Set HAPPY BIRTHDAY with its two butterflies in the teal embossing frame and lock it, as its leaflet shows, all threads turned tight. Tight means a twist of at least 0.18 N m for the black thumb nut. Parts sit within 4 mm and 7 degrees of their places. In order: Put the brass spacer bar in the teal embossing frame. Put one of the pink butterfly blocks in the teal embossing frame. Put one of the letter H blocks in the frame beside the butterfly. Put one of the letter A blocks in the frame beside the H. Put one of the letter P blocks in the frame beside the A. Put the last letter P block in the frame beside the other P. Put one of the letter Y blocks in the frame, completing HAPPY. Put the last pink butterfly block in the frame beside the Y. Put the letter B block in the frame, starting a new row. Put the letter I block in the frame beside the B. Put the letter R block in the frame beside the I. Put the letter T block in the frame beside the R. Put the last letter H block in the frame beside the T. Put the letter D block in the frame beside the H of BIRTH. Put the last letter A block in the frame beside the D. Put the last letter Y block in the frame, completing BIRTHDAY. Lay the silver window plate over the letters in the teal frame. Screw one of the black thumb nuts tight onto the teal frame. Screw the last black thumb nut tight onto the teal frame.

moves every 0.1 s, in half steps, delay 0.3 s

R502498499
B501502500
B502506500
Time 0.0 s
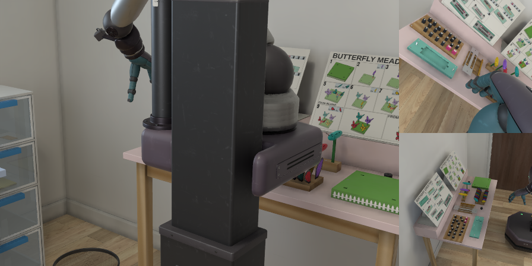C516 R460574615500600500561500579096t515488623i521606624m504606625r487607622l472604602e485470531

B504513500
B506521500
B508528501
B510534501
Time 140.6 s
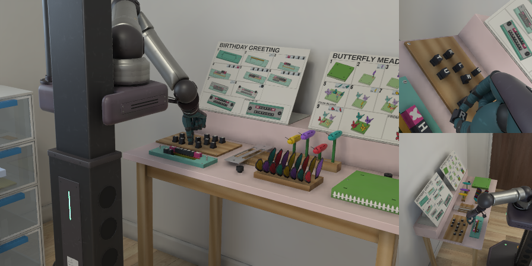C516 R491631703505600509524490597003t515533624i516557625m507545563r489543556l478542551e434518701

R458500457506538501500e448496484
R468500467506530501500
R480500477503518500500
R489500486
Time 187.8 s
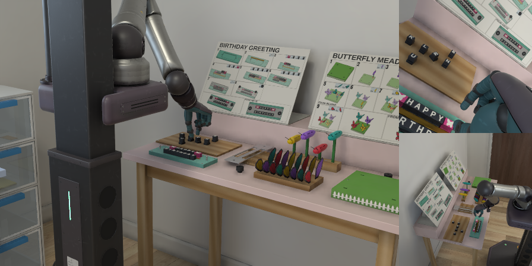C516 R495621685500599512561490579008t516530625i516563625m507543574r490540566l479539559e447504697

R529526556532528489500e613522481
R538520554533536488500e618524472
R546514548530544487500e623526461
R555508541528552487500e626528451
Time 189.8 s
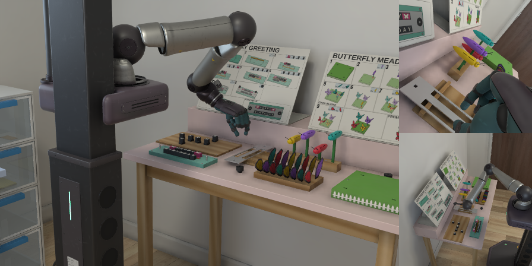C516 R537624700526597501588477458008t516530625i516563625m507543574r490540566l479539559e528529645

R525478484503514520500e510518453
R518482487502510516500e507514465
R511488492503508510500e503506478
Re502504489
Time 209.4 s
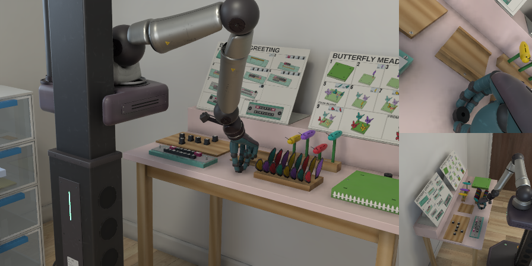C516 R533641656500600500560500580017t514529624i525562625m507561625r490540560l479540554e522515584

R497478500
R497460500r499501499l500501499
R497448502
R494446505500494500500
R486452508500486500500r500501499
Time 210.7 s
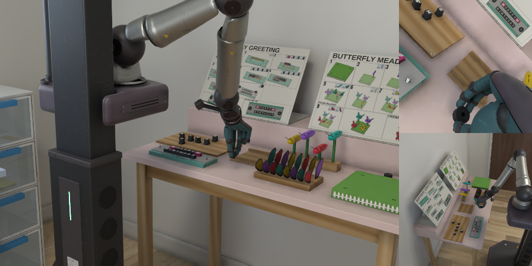C516 R526630660500600500538500593017t515529624i524562626m507561625r490542556l478542551e519505585

R456502528500452500500
R454502529501452502500
R456502528501452502500
R456502528500452500500t503515496i498491497m499493498r500501499
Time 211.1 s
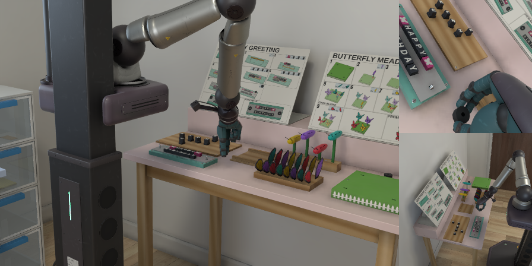C516 R519630665500600500510500600017t515529624i524562626m507561625r490542556l478542551e520507586

R460502527502454499500
R462502526500458500500
R469502518500468500500
R478500514500478500500e508504521
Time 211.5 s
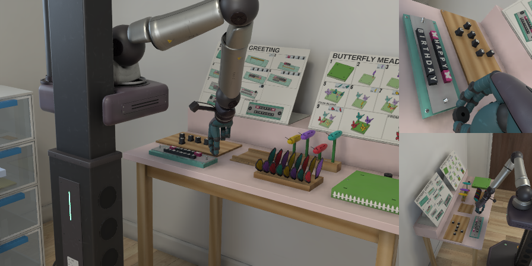C516 R512631670500600500482500598017t515529624i524562626m506561625r490542556l478542551e523511588

R488500507500488500500
hold
hold
hold
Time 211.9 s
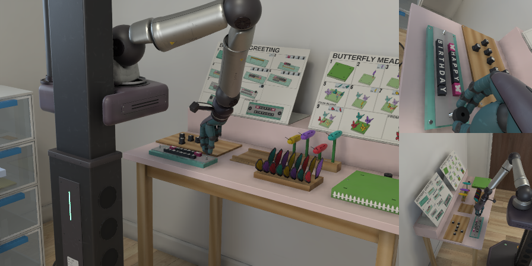C516 R507631674500600500462500593017t516529624i524562626m506560625r490543556l478542551e525513592

R497504500501500502500
R494508499
R496512498
R497512500t500515496m500495498
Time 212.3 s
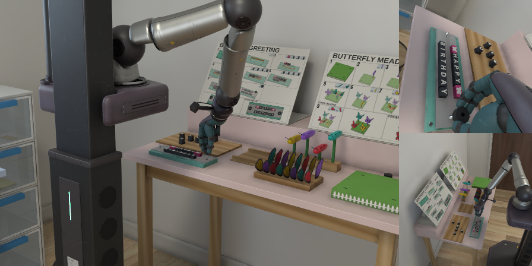C516 R506631674500600500460500592017t516529624i524562626m506560625r490543556l478542551e525513593

R497510500
R498510501
R499508498
R500508500
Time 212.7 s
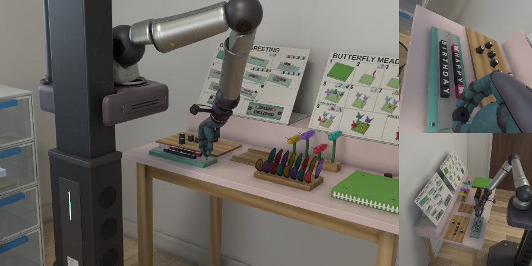C516 R506633674500600500460499592017t516529624i524562626m506561626r490543556l478542551e526515593

R499506498
R497506500
hold
hold
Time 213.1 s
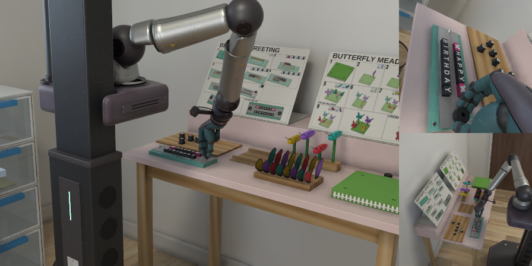C516 R506635674500600500460499592017t515529624i524562626m506561626r490543556l478542551e526516593

hold
R499500498500520500500
R499500498500544500500
R498500501500580500500
R498500501500608500500e505476546
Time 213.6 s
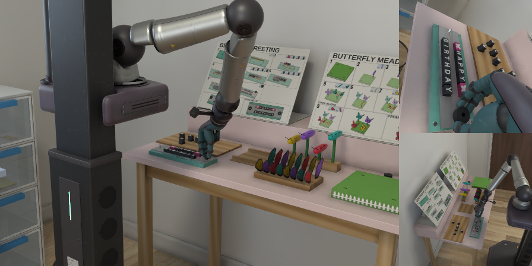C516 R506635674500600501460499592017t515529624i524562626m506561626r490543556l478542551e526517593

R498500501500628500500
R500500500500636500500t503515496i499494498
R499500498500636500500
R498502497497636500500e529586566
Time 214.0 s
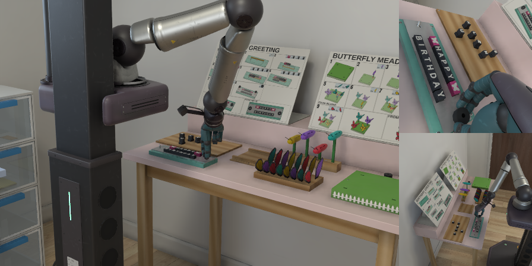C516 R506635674499600501496499600017t514528625i524561625m506561625r490543556l478542551e526513597

R498502497497636500500
R496502498497636500500e525622566
R496500498497636500500
R494502499497636500500t505515496m500496498e507632557
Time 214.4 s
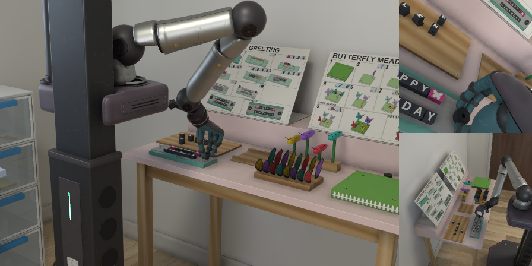C516 R506635674499600502567499574017t513528625i524560625m506560625r490543556l478542551e530520606

R494502499498638501500e498610561
R494502499498638501500e494556579
R496502501498638501500e493492595
R496500501498636501500e491454594
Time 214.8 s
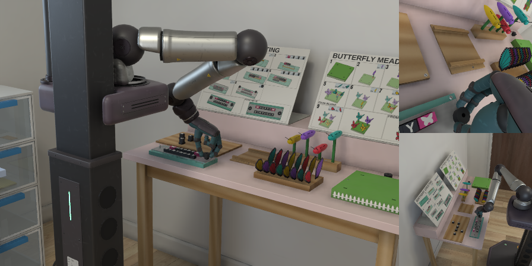C516 R506636674500600501600500495017t514529624i524561625m506561625r490543556l478542551e533539617

R497500502498638501500
R497500502498638501500e496490525
R497500502500638503500i498492497e501506494
R498500504501638502500
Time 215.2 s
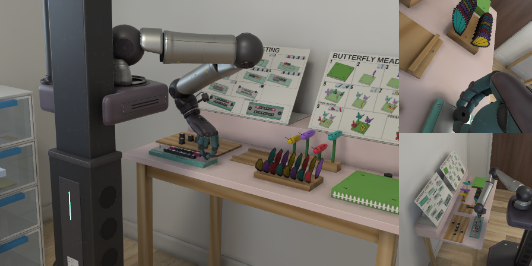C516 R506636674500600501568501426017t515529624i524562626m506561625r490543556l478542551e532543630

R498500504501638502500
R500500503501638502500
R500502503501636502500e503540410
R500502500501636502500
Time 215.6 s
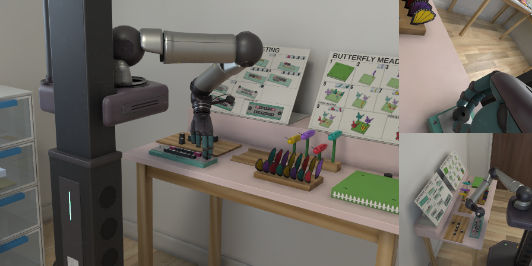C516 R506636674500600500495500400017t516530624i524563625m506561625r490543556l478542551e532542631

R500500500501636502500t501513496i498490497m500494498
R500500500501636502500
R500500500501636502500e479526371
R500500500501632502500
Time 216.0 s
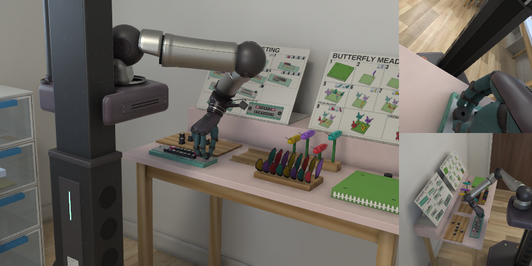C516 R506636674500600500425500434017t516530624i524563625m506561625r490543556l478542551e532548618

R500500500501614502500
R500500500501588502500t501510498i499493499m500496499
R497500500501554502500t500503499i500498499m500499499
R497500500500528500500t500499500i500501500m500501500
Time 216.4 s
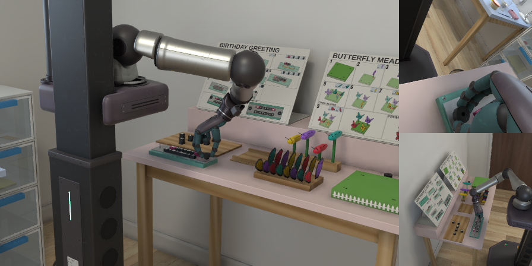C516 R506636674500600500400500505017t515530624i524563625m506561625r490543556l478542551e530552598

Rt500497500i500503500m500503500
Rt501496500i500505500m500505500
hold
R499500498t500499500m500504500r500499502l500499501
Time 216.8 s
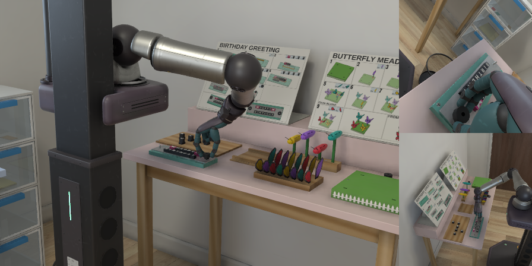C516 R506636674499600500407499536019t515528624i524563625m506562625r490543556l478542551e526552586

Rr500499504
Rr500498507l501498505
Rr500499506l501499504
R497498500500496500500
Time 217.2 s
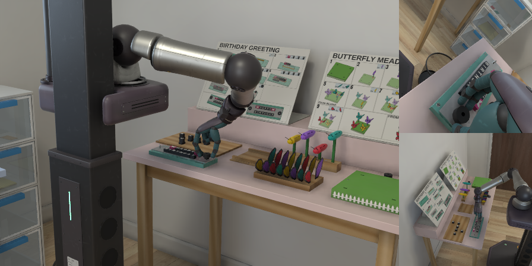C516 R506636674500600500407500537028t516525624i524568625m506568625r490542557l478541552e526552586

R497498500502478499500r500500502l500500502e505508516
R498498501502454499500r500500502
R498500501502418499500r500500502l500500502
R500500500499388498500l500500502
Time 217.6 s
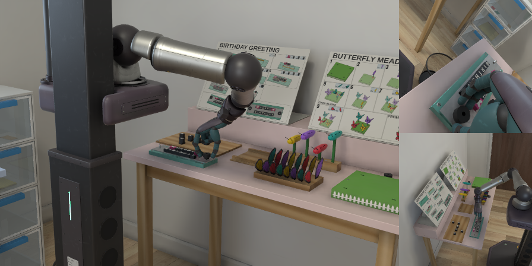C516 R506636674500600500407500536028t515525624i524568625m506569626r490541563l479540556e526552586

R500500500499368498500e530484630
R497498500499362498500
R497498500499360498500l501500501
R497498500499358498500e507470620
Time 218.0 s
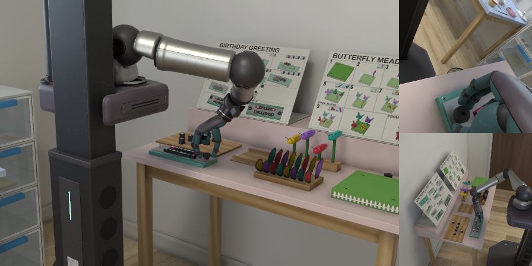C516 R506636674500600501400500499028t515525624i524568625m506569626r490541565l478539558e529552596

R499498498499358498500
R499498498499358498500
R500498500499358498500
R498498501499360498500e493458570
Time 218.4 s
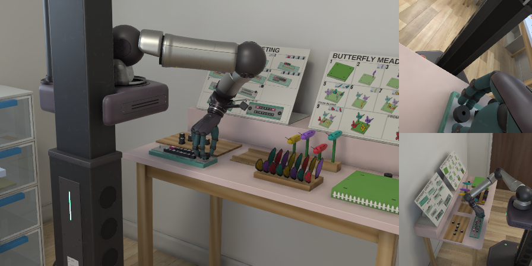C516 R506636674500600502439501421028t515525624i524568625m506569626r490541566l479539559e532548617

R497498500499360498500
R499498498500360497500e489454543
R499498498500360497500
R497498500500360497500e493440518
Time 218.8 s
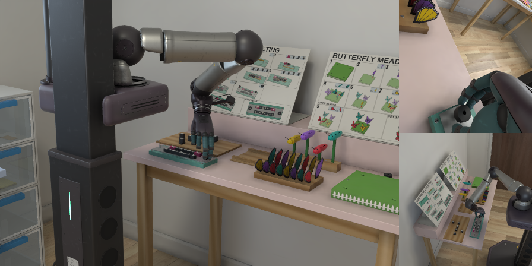C516 R506636674499600501516501401028t515525624i524568625m506569626r490541566l479539560e532541632

R496498498500360497500
R496498498500360497500e494432492
R498498497502360499500
R498498497500360500500e491426462
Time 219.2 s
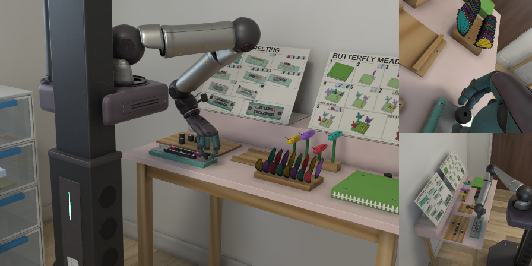C516 R506636674500600501577501436028t515525624i524568625m506569626r490541566l479539560e530532638

R498498497500360500500
R496498498502360499500
R496498498502360499500e489430421
R496498495502360499500
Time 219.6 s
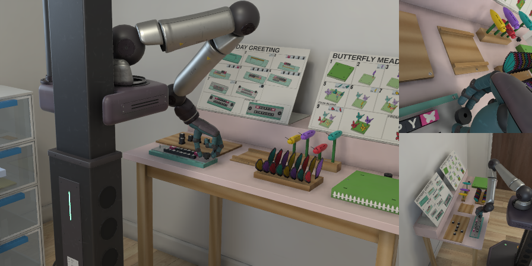C516 R506636675500600501598500522028t515525624i524568625m506569626r490541566l479539560e529520636

R498498494502360499500
R498498491500360500500e496494358
R500500490500370500500
R506502488499380498500t499500500
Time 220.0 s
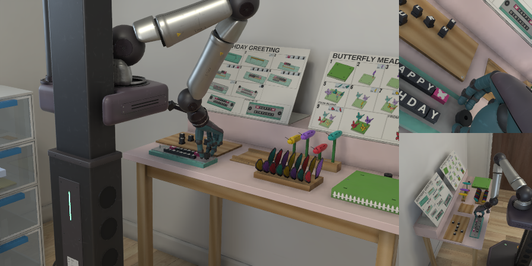C516 R505636676500600501551499586028t515525624i524568625m506569626r490541566l479539560e527509625

R513502488499386498500e496628324
R514500492500380497500t499500500e498636380
R509496498503370500500e507622455
R504494502502362503500e520596523
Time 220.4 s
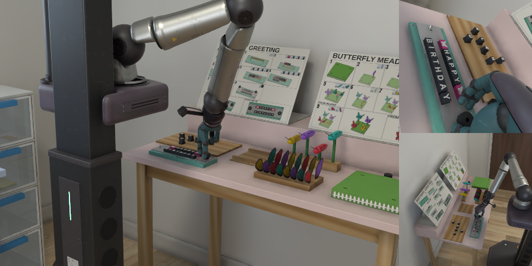C516 R503636675499600501486499599029t516525624i524568625m506569626r490541566l479539560e527511601

R502496503501360502500
R502496503500360503500
R500496503498372501500t500505500i500495500m500494500e526526608
R500496503498394501500
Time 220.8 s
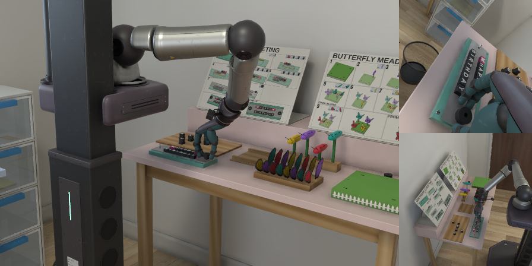C516 R505636673501600501424500565029t515525624i524568625m506569626r490541566l479539560e528531588

R500496503498426501500t500505500i500494500m500494500
R498498501498460501500t500499500i500494500m500494500
Ri500494500m500499500
R498498501500498500500t499503499i499499499m500498499
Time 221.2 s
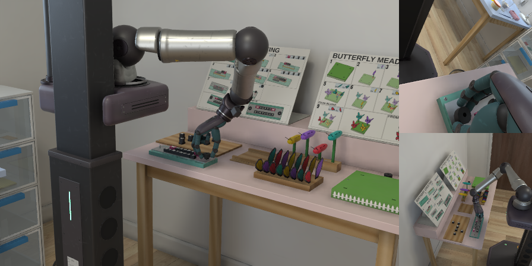C516 R506636674500600501401500489021t516528625i524564626m506564626r490541566l479539560e532537604

R500498503500512500500t499510498i499498499m500497498r500500499l500500499
R498498501500534500500t500515496i499496498m500494497r500500497l500500497
R498498501500564500500t499511498m500495498
R497498500500598500500t499511497m499494497r500500497l501500497e484494405
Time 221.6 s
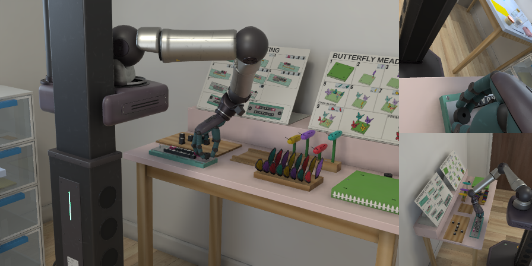C516 R505636674500600501403500478020t516526625i524561626m506562626r490541566l479539560e532537610

R497498500500624500500m499494498r500500497
R497498500501638502500t500511497l500500498
R498498501501640502500t501511497r500500497l500500498
R498498501501636502500
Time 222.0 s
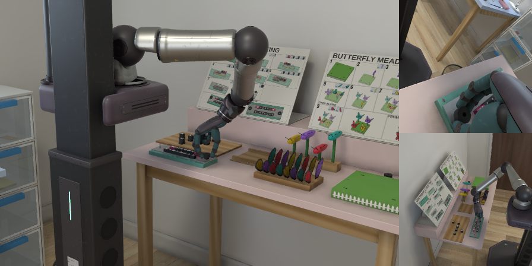C516 R506636674500600500400500507018t516529624i524561625m507562626r490540563l479539556e531536602

R497500500500630500500t502512497i499495499r500501497l500501498
R496498501501624502500t502514496m500493497l500501498
R496498501503622500500i499495498
R497498502503626500500r499501499l500501499e501404669
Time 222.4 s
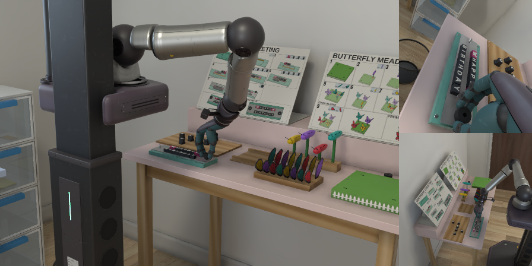C516 R505636674500600500443500582017t515529624i524561625m506562626r490540559l479540554e527529587

R500498503502634499500r499501499l500501499
R500498500499640498500e505496644
R500498497496642498500t505515497i499498500r500501499
R500500497494642499500e512556603
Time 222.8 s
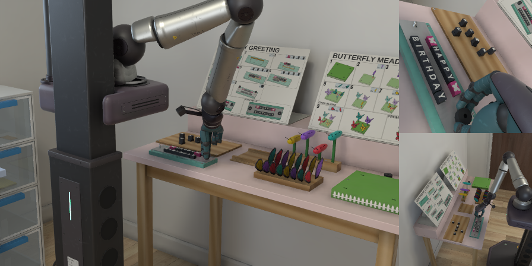C516 R505636675498600502511499599017t513528624i524559624m506562625r490542557l478541552e527510604

R498500497494642499500
R498500497494644499500e512586573
R496500498496644501500
R496500498496644501500e508590541
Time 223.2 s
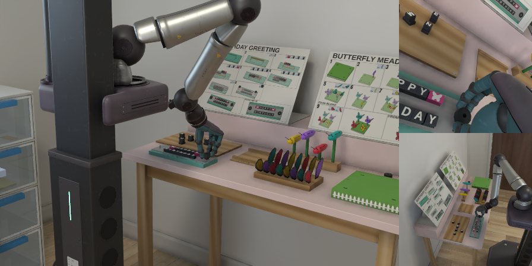C516 R506636675499600502580500560017t515528625i523560625m506562625r490542556l478542551e528511625

R494500499498644501500t502514495i499495498
R494500499498644501500
R494500499498644501500e506580498
R494500499500642503500
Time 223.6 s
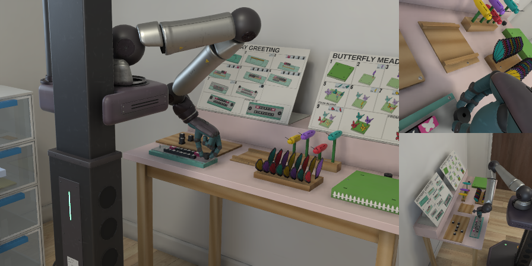C516 R506636674500600502600500491017t517529625i523560625m506562625r490543556l478542551e530525635

R494500499500642503500
R496500501500642503500t500513497e506560458
R496500501500644503500
R497500500500644503500
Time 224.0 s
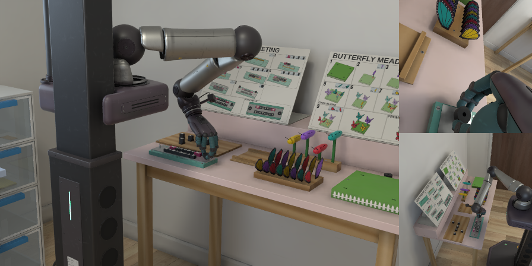C516 R506636674501600501552501415017t517530624i523561625m506562626r490543556l478542551e531538635

R497500500501644502500e502548416
R497500500501642502500
R497500500501642502500
R497500500501642502500e486538378
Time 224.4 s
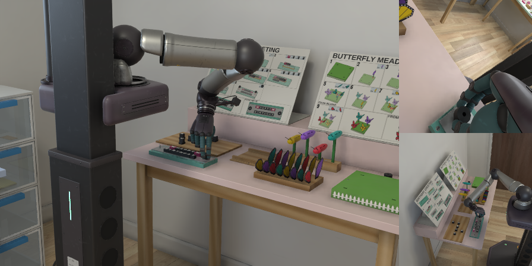C516 R506636674500600500472500404017t517530624i523561625m506562626r490543556l478542551e532547627

R497500500501644502500
R497500500501644502500
R497500500501642502500e458524357
R497500500501626502500
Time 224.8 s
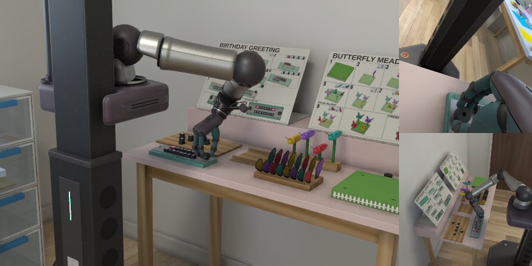C516 R506636674500600500416500447017t517530624i523561625m506562625r490543556l478542551e531553610

R497498500501602502500t499512497i500495499
R498498501501568502500t500505499i500498500m500497499
R498500501500538500500t501500500i500501500m500501500
Rt501498500i499503500m500502500
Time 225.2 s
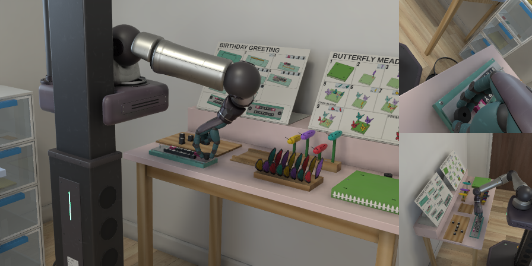C516 R506636674500600500403500525017t517529625i523561625m506562625r490543556l478542551e526557588

Rt501496500i500505500m500504500
Rt500496500i500507500m500506500r500498502l500499502
Rt499497500i500505500r500498506l500499503
Rt499500500m500502500l501497504
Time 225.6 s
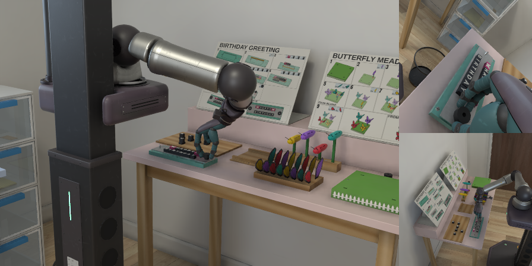C516 R505636674499600500415499553021t516527625i524562625m507564626r490543556l478542551e522557579

Rl501499505
R499498498502494499500t499501500r500500502
R499498498502474499500r500500502l500500503
R499498498502446499500r500500502e519506546
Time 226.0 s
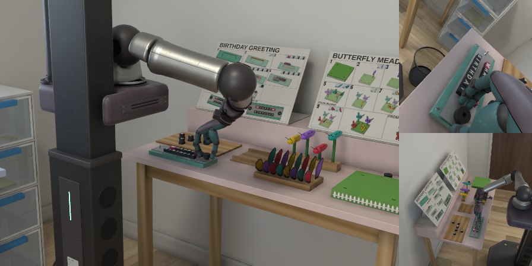C516 R505636674500600500415500553030t516524625i523569625m507569626r490540561l479539555e522557579

R498500501500410500500r500500502l500500502
R498500501500382500500r500500502
R498498501499364498500e543482638
R498498501499358498500
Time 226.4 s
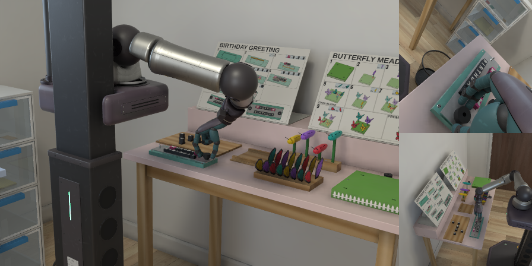C516 R506636674500600501409500542029t515525625i523569625m507569626r490540564l478539558e523557582

R498498501499358498500
R500498500499358498500e516470625
R499496498499358498500
R499498498499356498500
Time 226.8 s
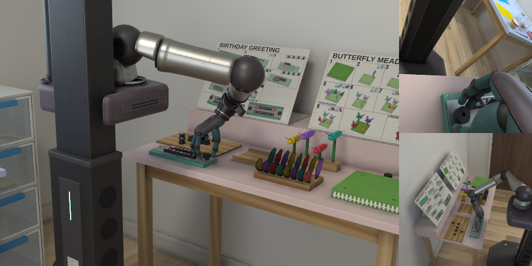C516 R505636674500600501404500473029t515525625i523569625m507569626r490540566l478539560e530556602

R499498498499356498500e500458590
R500498500499356498500
R499498498500358497500
R498496501500358497500e493444555
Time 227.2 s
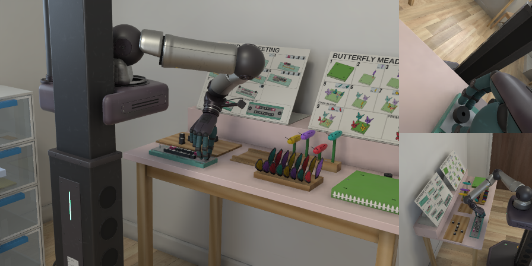C516 R505636674499600501464501407029t515525625i523569625m507569626r490540566l478539560e532550621

R497498500500358497500
R497498500500358497500e492442529
R499498498500358497500
R497498500499358498500e494432499
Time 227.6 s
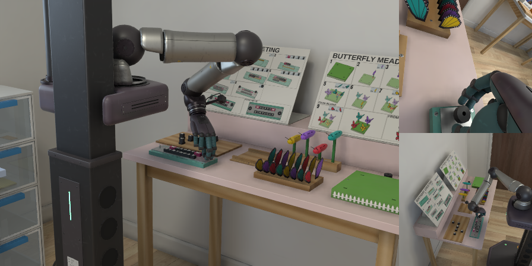C516 R506636674499600501544501410029t515525625i523569625m507569626r490540566l478539560e531542633

R498496497499358498500
R498498497502360499500
R498496497502360499500e491414454
R496498498502360499500
